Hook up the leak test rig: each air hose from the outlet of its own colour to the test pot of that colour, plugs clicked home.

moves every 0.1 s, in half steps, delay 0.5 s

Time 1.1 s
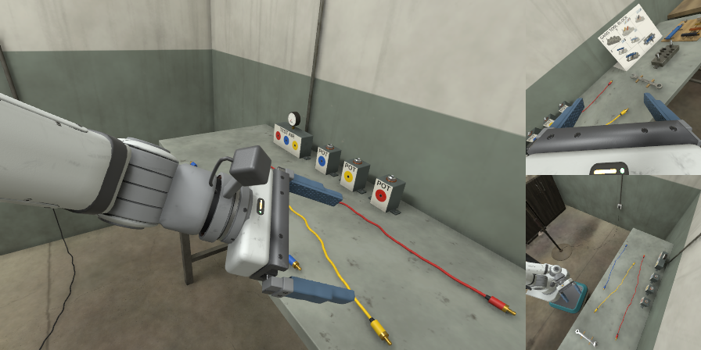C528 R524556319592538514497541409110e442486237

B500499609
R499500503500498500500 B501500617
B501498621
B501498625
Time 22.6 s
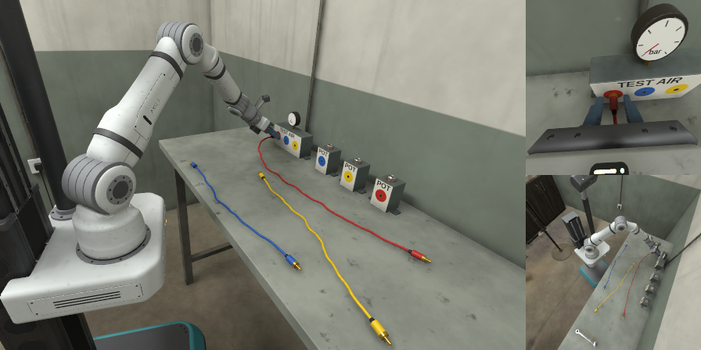C528 R520610549566564539551500414036e448517459

R494442414500514500500
R509446388500520500500
R523454370500524500500
R534466362498528499500
R542474360498530499500
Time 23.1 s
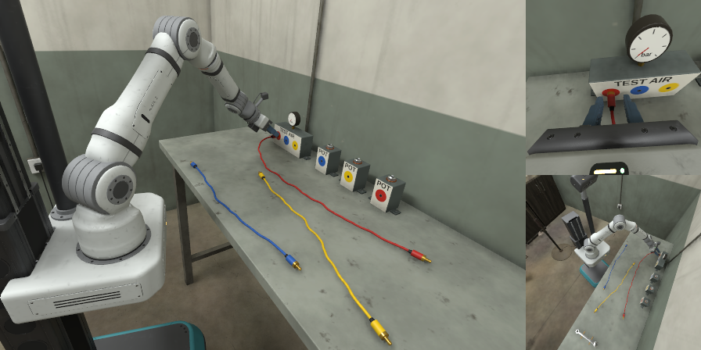C528 R517604544567564538549500413036e445511455

R548480361498530499500
R553484361501532498500
R556488363501534498500
R558492363498536499500
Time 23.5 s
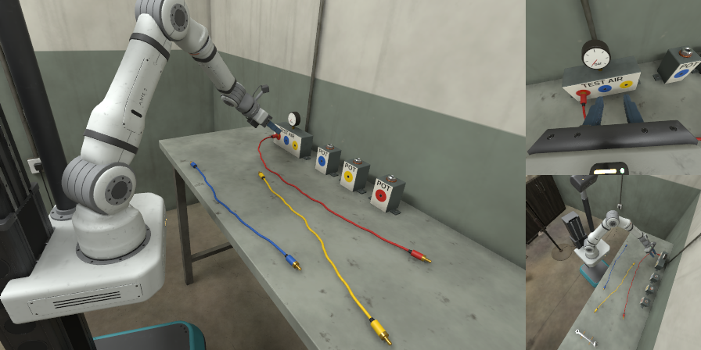C528 R521595519572564527535500406036e442500440

R561496363498536499500
R561498363498536499500
R562500363500536500500
R563502366500536500500
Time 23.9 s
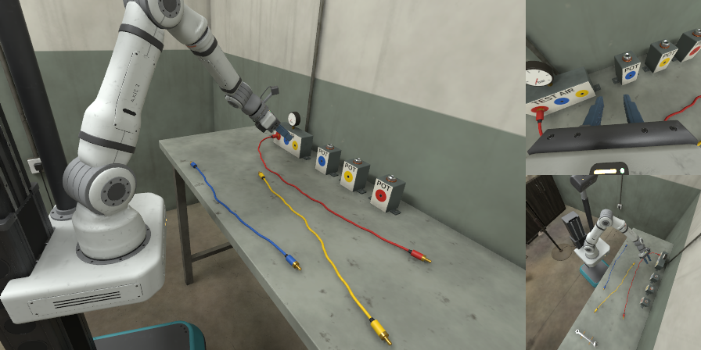C528 R531591492577563512515501401036e443494429

R565506367498538499500
R566508370498538499500
R567510372498536499500
R569512372499534497500
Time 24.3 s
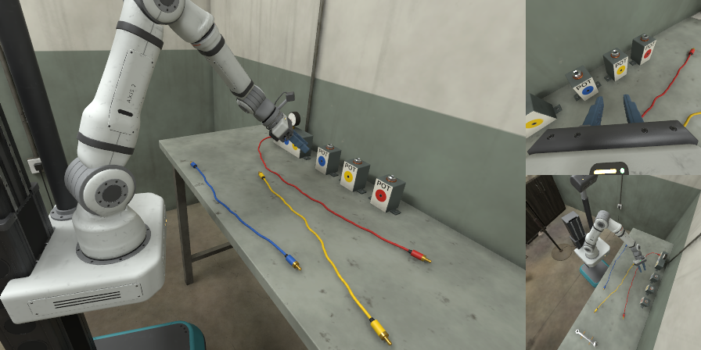C528 R543591464577563493490500400036e446493421

R570514374499534497500
R572518375498532499500
R575520379498530499500
R576524381498530499500
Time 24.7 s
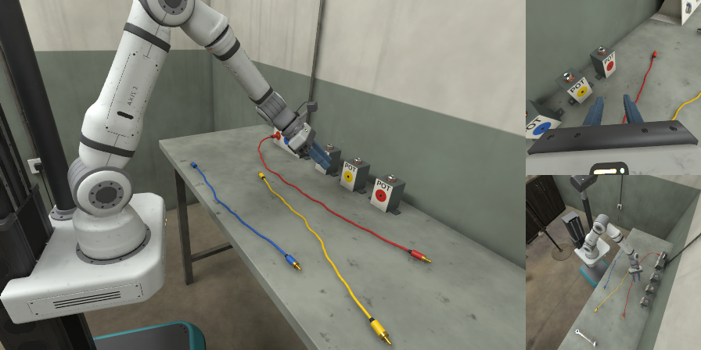C528 R556592438573563473466500406036e454494416

R579532388500528500500
R581538398500524500500
R576542420499520497500
R566540444499516497500
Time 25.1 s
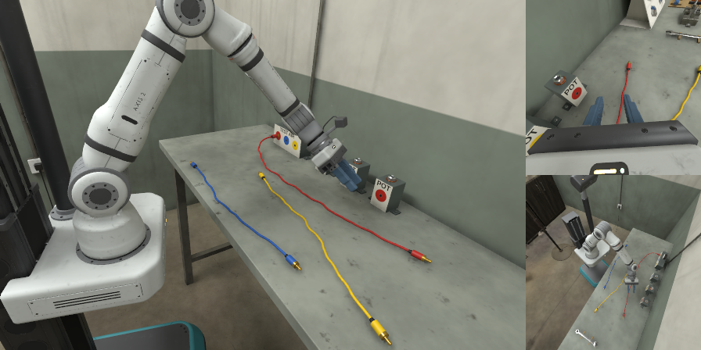C528 R570596413566562458446500416036e465499412

R548534471
R531524487
R514512498
hold
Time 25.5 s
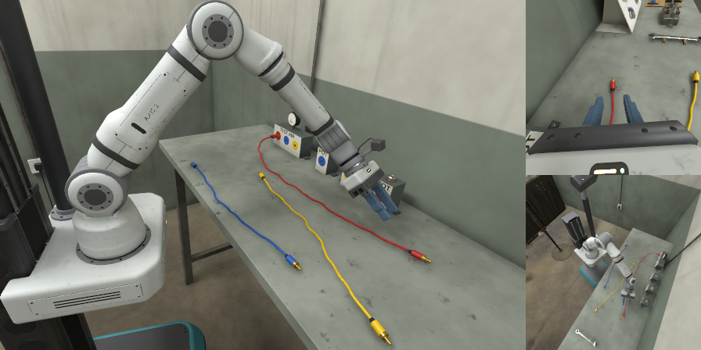C528 R585603392557562447432500427036e480509407

R499500502500500500500
hold
hold
hold
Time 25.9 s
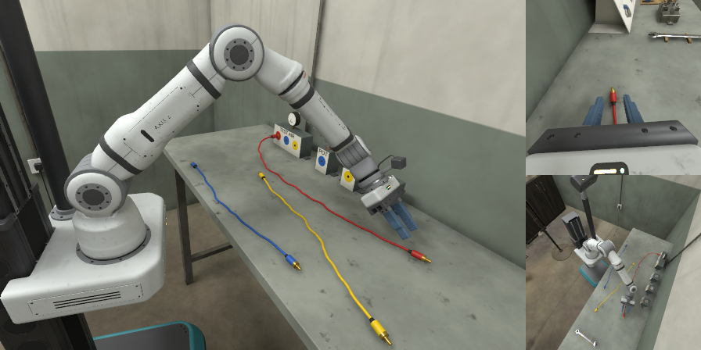C528 R593608388556562444429500429036e487516406

R509512491
R518526482
R525542477
R522544478
R515540483
R510532489
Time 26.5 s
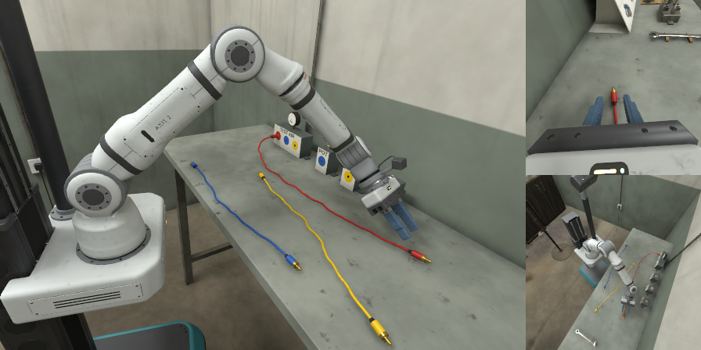C528 R593609387556562444429500429036e488516406

R504516497
R500506500
hold
R500498500500498500464
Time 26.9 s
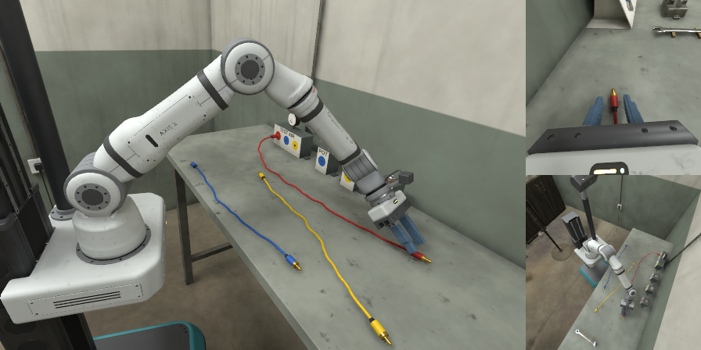C528 R597617383555562444429500429036e494522405

hold
hold
hold
hold
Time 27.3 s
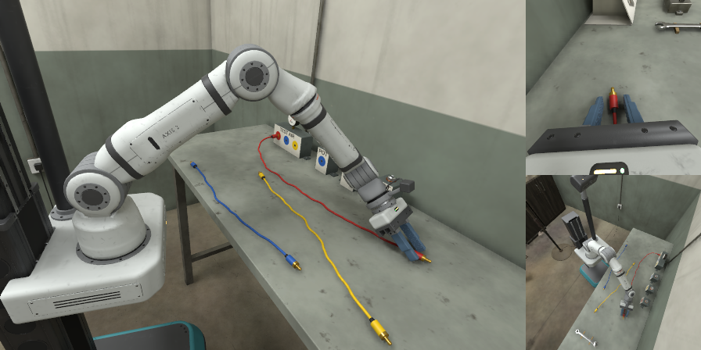C528 R598620383556562444429500429036e495524405

hold
hold
R500500500
hold
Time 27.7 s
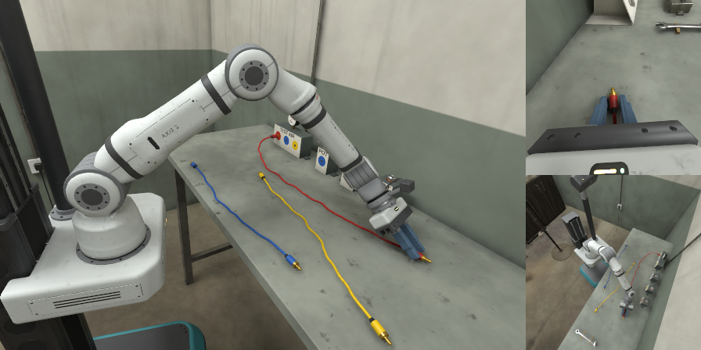C528 R598619383556562445430500429016e495524404

hold
R498482504500498500500
R494462508502492501500
R484448523504478504500
R476450535507464513500
R467460548509452518500
R463470555509446518500
R459478558509442513500
